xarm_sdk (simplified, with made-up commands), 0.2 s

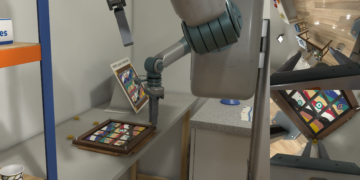R 339 -418 52, 0 0 -100, 57 -82 0, 25. L 273 261 519, -41 65 -64, -1 -70 -71, 128. Base. Camera 35 999 539, 26 -94 -23, -96 -27 1
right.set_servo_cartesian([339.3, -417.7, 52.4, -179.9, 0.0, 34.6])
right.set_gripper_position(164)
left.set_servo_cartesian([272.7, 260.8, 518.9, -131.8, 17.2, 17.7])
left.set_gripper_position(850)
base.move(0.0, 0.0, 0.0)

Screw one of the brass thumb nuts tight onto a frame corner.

right.set_servo_cartesian([339.4, -417.6, 44.3, -179.9, 0.0, 34.6])
right.set_gripper_position(2)
left.set_servo_cartesian([273.2, 260.9, 518.7, -131.8, 17.2, 17.7])
base.move(0.0, -0.1, 0.0)
